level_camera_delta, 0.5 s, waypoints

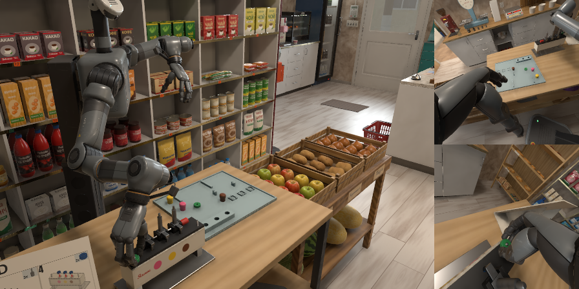R -212 619 704, 2 100 0, -35 1 -94, 18, tips 18 30 123, 25 64 124, 6 67 124, -13 42 57. L -193 397 1464, -34 92 -18, -80 -19 56, 96, tips 17 13 122, 29 -106 123, 6 -107 125, -18 -107 121. Base. Camera 1616, 0 40 92, 100 0 0

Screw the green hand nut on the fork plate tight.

R496500503501512502504t499499500i500501500m500503500r500499500 L499499502500500500500
